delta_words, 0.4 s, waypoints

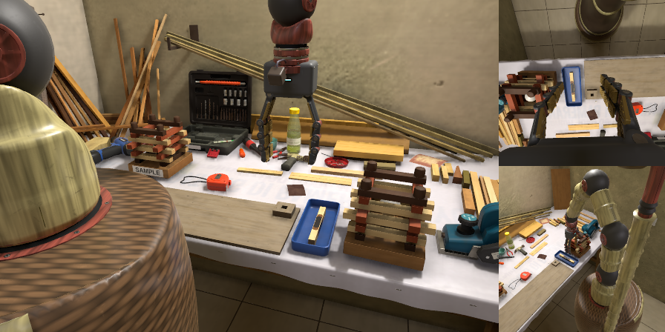R 73 265 668, 0 100 0, -94 0 35, 80. Base. Camera 503, -1 40 92, 100 3 0

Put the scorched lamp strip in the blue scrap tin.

done
